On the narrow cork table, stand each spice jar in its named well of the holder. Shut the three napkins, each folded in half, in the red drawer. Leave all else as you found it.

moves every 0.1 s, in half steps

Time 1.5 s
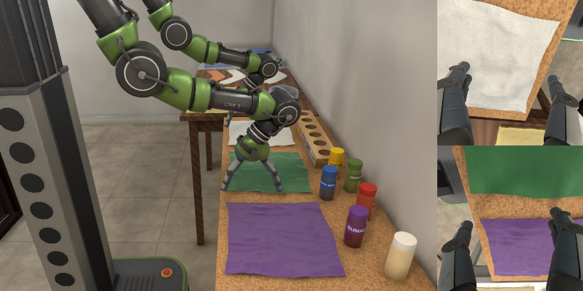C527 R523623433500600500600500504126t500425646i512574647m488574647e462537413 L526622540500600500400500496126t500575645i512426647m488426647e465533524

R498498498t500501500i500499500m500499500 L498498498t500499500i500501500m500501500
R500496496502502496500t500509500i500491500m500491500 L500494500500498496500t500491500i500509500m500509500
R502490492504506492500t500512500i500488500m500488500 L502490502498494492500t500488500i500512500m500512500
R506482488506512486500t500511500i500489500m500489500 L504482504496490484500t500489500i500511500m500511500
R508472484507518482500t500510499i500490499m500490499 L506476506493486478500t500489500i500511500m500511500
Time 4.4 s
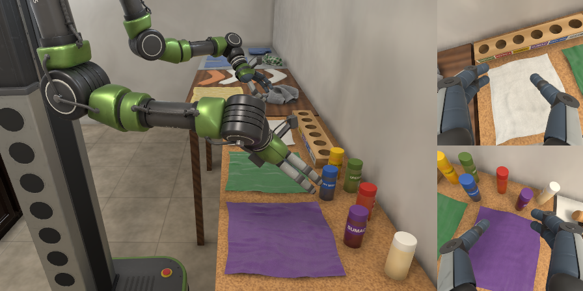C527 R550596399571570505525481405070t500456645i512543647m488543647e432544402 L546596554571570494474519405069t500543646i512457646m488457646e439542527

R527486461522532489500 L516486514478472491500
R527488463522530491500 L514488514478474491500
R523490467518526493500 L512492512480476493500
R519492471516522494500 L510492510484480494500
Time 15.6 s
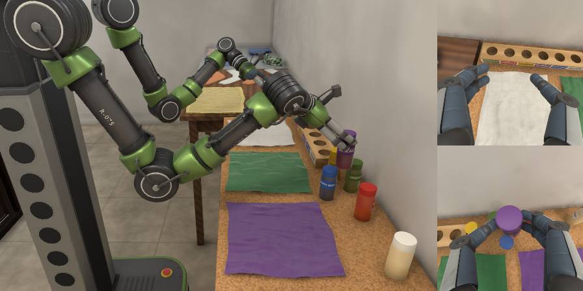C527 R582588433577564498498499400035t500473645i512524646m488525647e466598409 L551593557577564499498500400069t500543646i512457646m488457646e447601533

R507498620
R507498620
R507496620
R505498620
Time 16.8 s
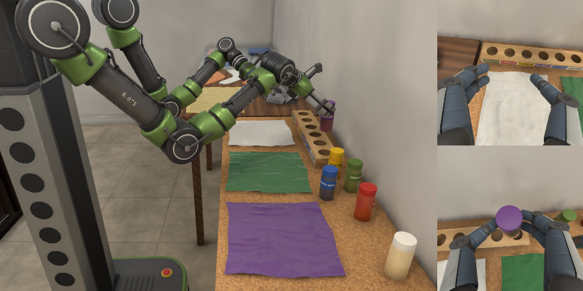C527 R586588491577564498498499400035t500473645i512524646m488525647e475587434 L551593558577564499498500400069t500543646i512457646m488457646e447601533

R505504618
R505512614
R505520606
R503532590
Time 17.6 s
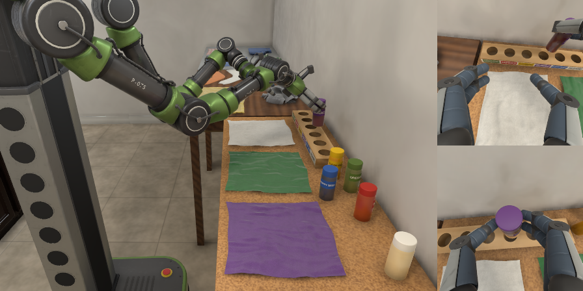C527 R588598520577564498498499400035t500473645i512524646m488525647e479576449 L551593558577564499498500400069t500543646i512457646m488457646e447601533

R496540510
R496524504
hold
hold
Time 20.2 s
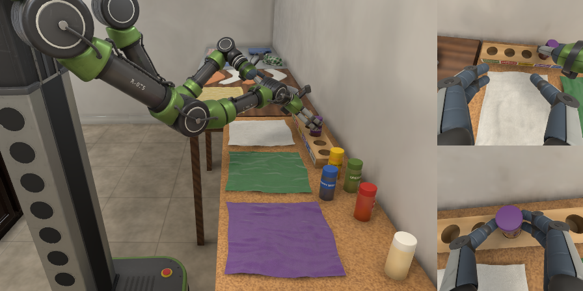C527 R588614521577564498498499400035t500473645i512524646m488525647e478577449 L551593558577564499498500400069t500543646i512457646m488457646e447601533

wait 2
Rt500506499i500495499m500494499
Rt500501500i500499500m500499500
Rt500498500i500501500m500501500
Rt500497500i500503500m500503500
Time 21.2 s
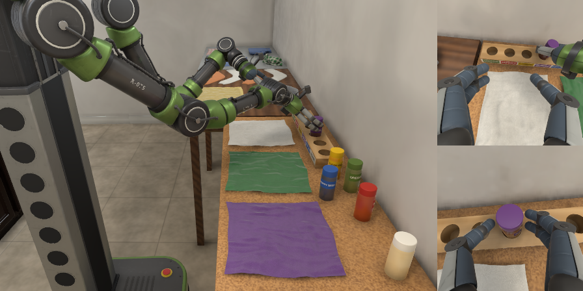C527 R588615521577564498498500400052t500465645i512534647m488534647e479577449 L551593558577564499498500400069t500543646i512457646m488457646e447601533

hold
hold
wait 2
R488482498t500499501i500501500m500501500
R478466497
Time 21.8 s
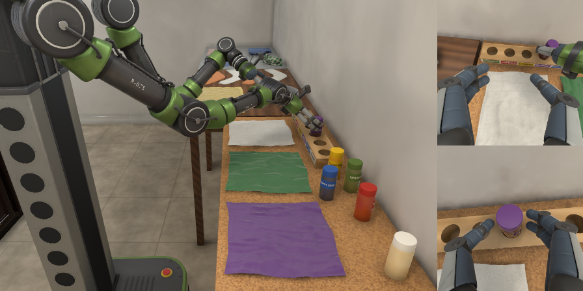C527 R588614521577564498498500400054t500464646i512535647m488535647e478577449 L551593558577564499498500400069t500543646i512457646m488457646e447601533

R464446497t500499500
R456432491
R449422473
R447424452
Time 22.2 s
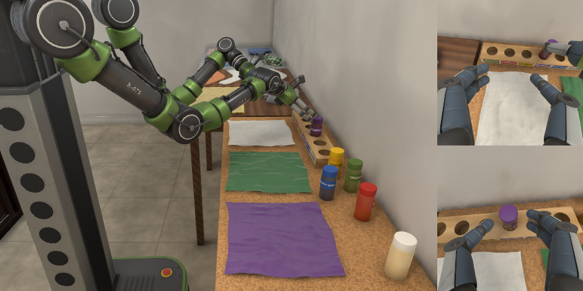C527 R581603520577564499498500400055t500463645i512535647m488535647e474581447 L551593558577564498498500400069t500543646i512457646m488457646e447601533

R448440423
R453460403
R459480389
R465492383
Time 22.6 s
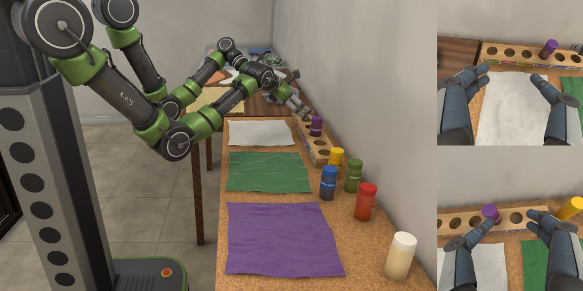C527 R574597505577564499498500400055t500463645i512535647m488535647e468590439 L551593557577564498498500400069t500543646i512457646m488457646e447601533

R469498381
R473500381
R474500379
R476500379
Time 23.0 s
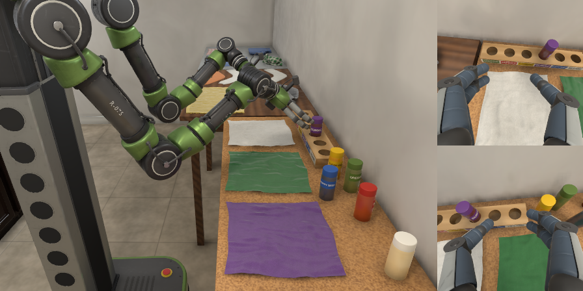C527 R569597487577564499498500400055t500463645i512535647m488535647e461597428 L551593558577564498498500400069t500543646i512457646m488457646e447601533

R478500379
R480500379
R482500378
R484500378
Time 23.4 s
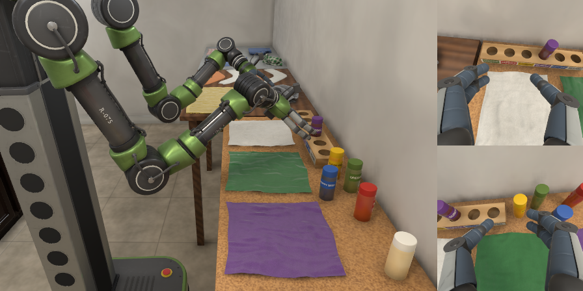C527 R567597468577564499498500400055t500463645i512535647m488535647e455601419 L551593557577564498498500400069t500543646i512457646m488457646e447601533

R488502378
R490502378
R495508380
R497516384
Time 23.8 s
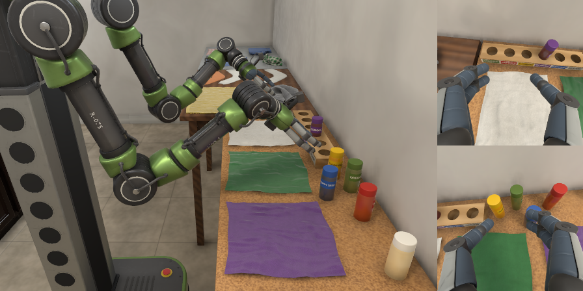C527 R565598449577564499498500400055t500463645i512535647m488535647e450604412 L551593557577564498498500400069t500543646i512457646m488457646e447601533

R501538400
R504560420
R515574450
R525572471
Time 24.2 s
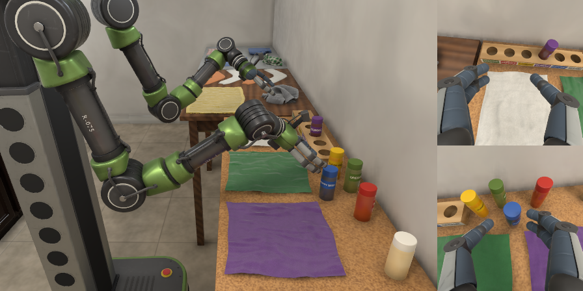C527 R567609436577564499498500400055t500463645i512535647m488535647e445605407 L551593557577564499498500400069t500543646i512457646m488457646e447601533

R536562489
R542548495
R540534499
R534524499
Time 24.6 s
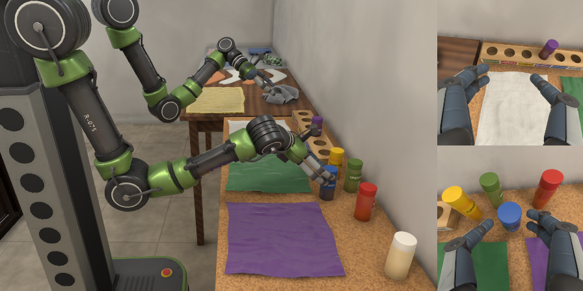C527 R573615436577564498498500400055t500463645i512535647m488535647e448604407 L551593557577564499498500400069t500543646i512457646m488457646e447601533

R522514499
hold
hold
hold
hold
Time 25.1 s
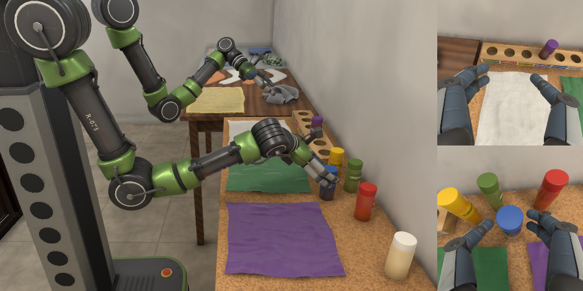C527 R576617436577564498498500400055t500463645i512535647m488535647e450604407 L551593557577564499498500400069t500543646i512457646m488457646e447601533

hold
hold
hold
R498500500
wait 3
Rt500504500i500496500m500496500
Rt500505500i500495500m500495500
Rt500505500i500495500m500495500
Rt500505500i500495500m500495500
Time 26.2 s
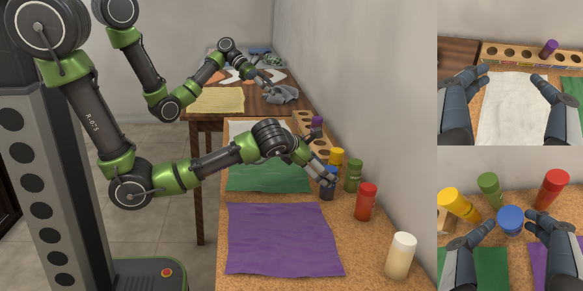C527 R575617436577564498498500400048t500467645i512532647m488532647e450604407 L551593557577564499498500400069t500543646i512457646m488457646e447601533

Rt500505500i500494500m500495500
Rt500505500i500494500m500495500
Rt500505500i500494500m500495500
Rt500505500i500494500m500494500
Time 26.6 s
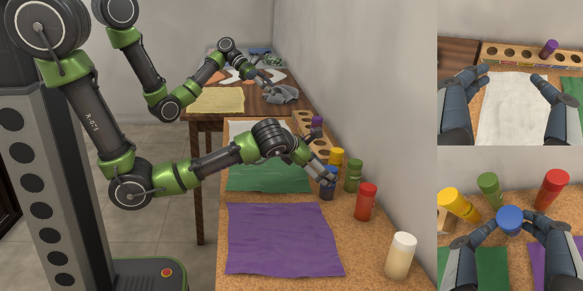C527 R575617436577564498498500400037t500472646i512526647m488527647e450604407 L551593557577564499498500400069t500543646i512457646m488457646e447601533

Rt500502499i500498499m500498499
Rt500507498i500495498m500494498
Rt500512496i500491497m500491497
Rt500514496i500490497m500490497
hold
Ri500490497m500490497
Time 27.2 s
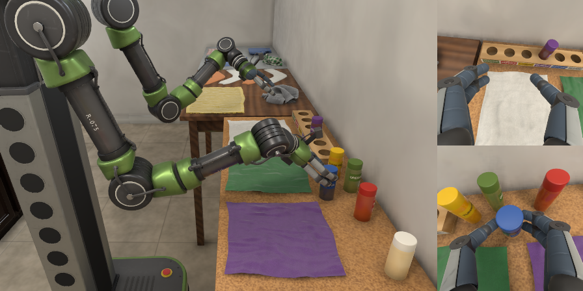C527 R576617436577564498498500400035t500473645i512525646m488526646e450604407 L551593557577564499498500400069t500543646i512457646m488457646e447601533

hold
hold
R498480498
R498462498
R498436498
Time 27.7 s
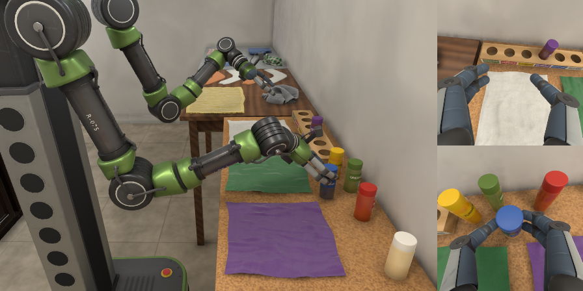C527 R576615436577564498498500400035t500473645i512525646m488526646e450604408 L551593557577564499498500400069t500543646i512457646m488457646e447601533

R498420500
R500404508
R503396522
R505400542
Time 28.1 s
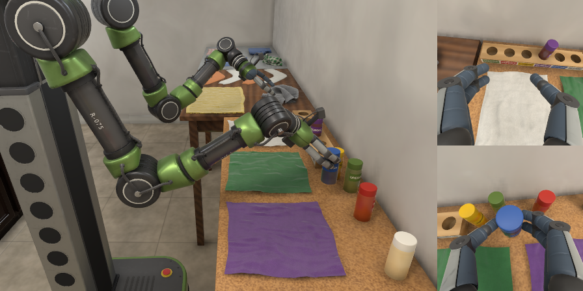C527 R576602437577564498498500400035t500473645i512525646m488526646e455602409 L551593557577564499498500400069t500543646i512457646m488457646e447601533

R510410562
R512430582
R515450598
R517470608
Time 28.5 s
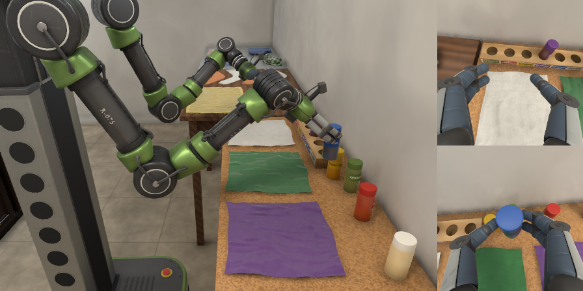C527 R578590448577564498498499400035t500473645i512525646m488526646e463599414 L551593557577564499498500400069t500543646i512457646m488457646e447601533

R517484612
R517492614
R517496614
R517498614
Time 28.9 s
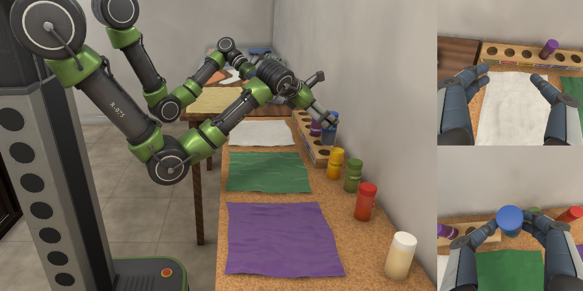C527 R581588467577564498498499400035t500473645i512525646m488526646e469595422 L551593557577564499498500400069t500543646i512457646m488457646e447601533

R517498614
R517502614
R517506612
R517514608
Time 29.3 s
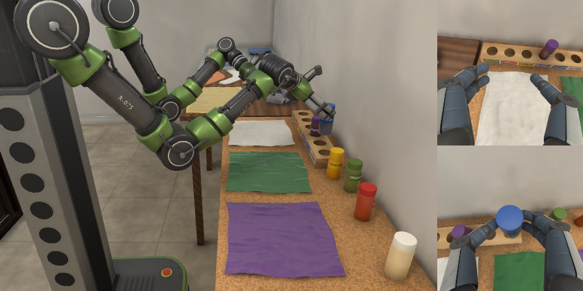C527 R584588485577564498498499400035t500473645i512525646m488526646e473590430 L551593558577564499498500400069t500543646i512457646m488457646e447601533

R515522598
R512534582
R508546564
R505552544
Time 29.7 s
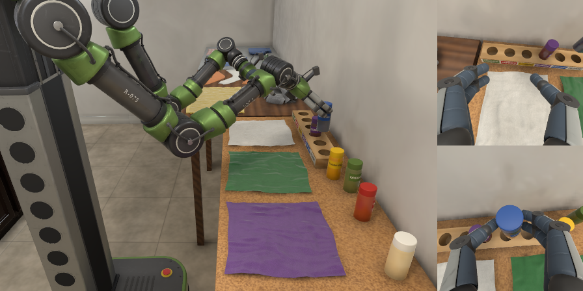C527 R587594499577564498498499400035t500473645i512525646m488526646e476585437 L551593558577564499498500400069t500543646i512457646m488457646e447601533

R503552528
R500546516
R498538508
R496526502
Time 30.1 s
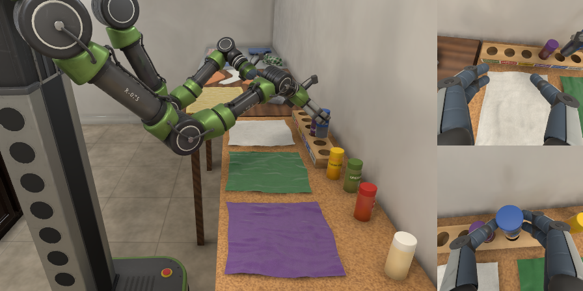C527 R588602503577564498498499400035t500473645i512525646m488526646e475585439 L551593557577564499498500400069t500543646i512457646m488457646e447601533

hold
hold
R498498498
hold
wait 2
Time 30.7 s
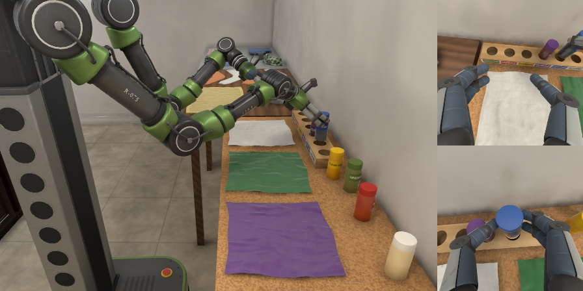C527 R588603504577564498498500400035t500473645i512525646m488526646e475585438 L551593558577564499498500400069t500543646i512457646m488457646e447601533

hold
hold
R498496496
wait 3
R498504498
R498512498
R498520498
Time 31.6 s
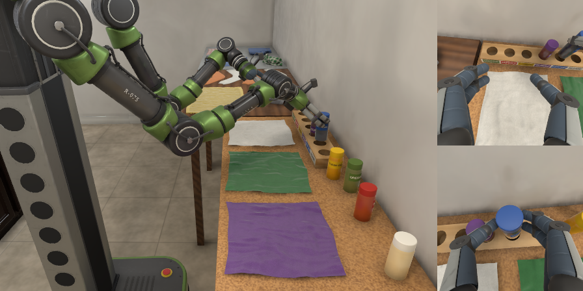C527 R588605503577564498498499400035t500473645i512525646m488526646e475586438 L551593558577564499498500400069t500543646i512457646m488457646e447601533

R498524498
R498524498
R498526498
R498526498
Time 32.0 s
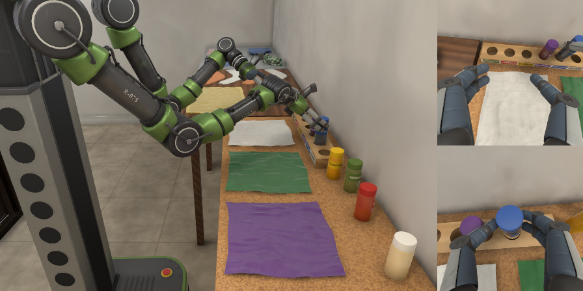C527 R588608503577564498498499400035t500473645i512525646m488526646e474586438 L551593558577564499498500400069t500543646i512457646m488457646e447601533

R498524498
R496522498
R498520498
R496516498
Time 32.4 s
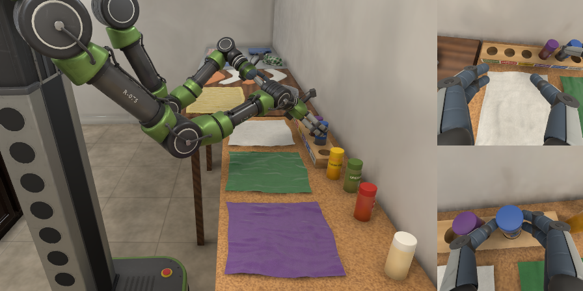C527 R588613503577564498498499400035t500473645i512525646m488526646e474587438 L551593558577564499498500400069t500543646i512457646m488457646e447601533

R498512498
hold
R498504498
hold
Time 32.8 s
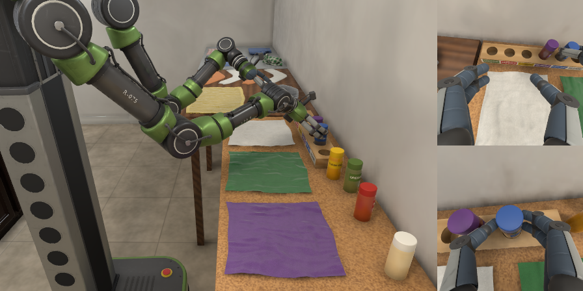C527 R588614503577564498498500400035t500473645i512525646m488526646e474587438 L551593558577564499498500400069t500543646i512457646m488457646e447601533

hold
hold
hold
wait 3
R498500498t500506499i500495499m500495499
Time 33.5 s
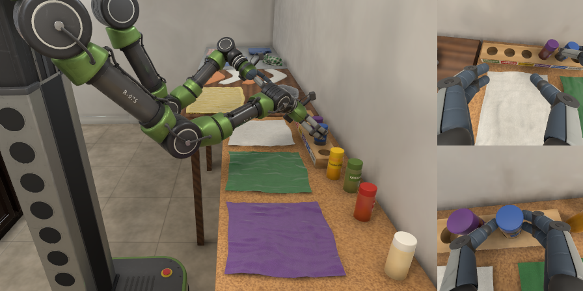C527 R588615503577564498498500400035t500473645i512525646m488526646e474587437 L551593558577564499498500400069t500543646i512457646m488457646e447601533

Rt500499500i500499500m500499500
Rt500498500i500502500m500501500
Rt500497500i500503500m500503500
hold
hold
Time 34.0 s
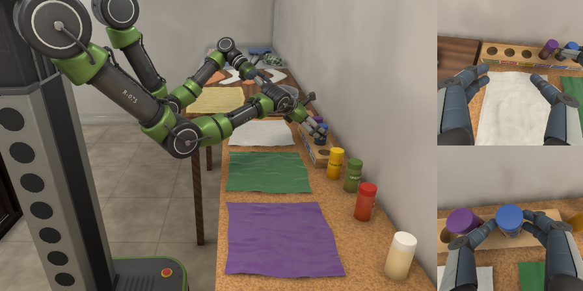C527 R588615503577564498498500400041t500470645i512527647m488529646e474587437 L551593558577564499498500400069t500543646i512457646m488457646e447601533

Ri500502500
Ri500502500
hold
Rt500499500
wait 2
R488484498
R478468499
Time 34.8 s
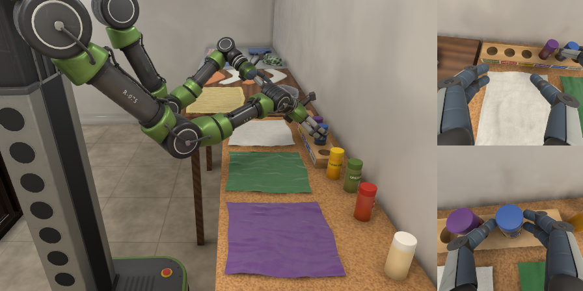C527 R588615503577564498498500400043t500469645i512530647m488529646e474587437 L551593558577564499498500400069t500543646i512457646m488457646e447601533

R464446497
R456430493
R453418475
R455416453
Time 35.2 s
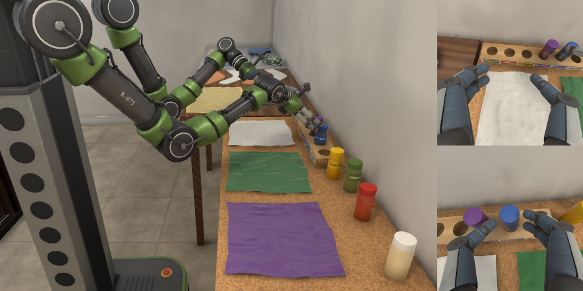C527 R582605503577564498498500400043t500469645i512530647m488529646e470589436 L551593558577564499498500400069t500543646i512457646m488457646e447601533

R466432425
R477452405
R489476388
R495490382
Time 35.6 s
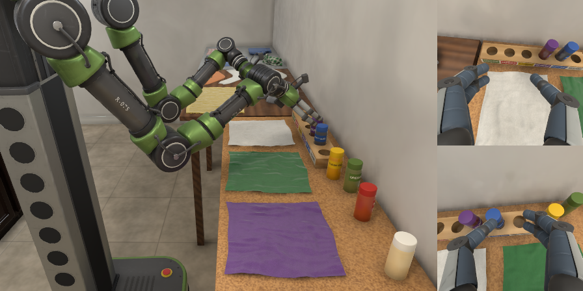C527 R577596490577564498498500400043t500469645i512530647m488529646e467594430 L551593557577564498498500400069t500543646i512457646m488457646e447601533

R499496380
R501498380
R501498380
R502498378
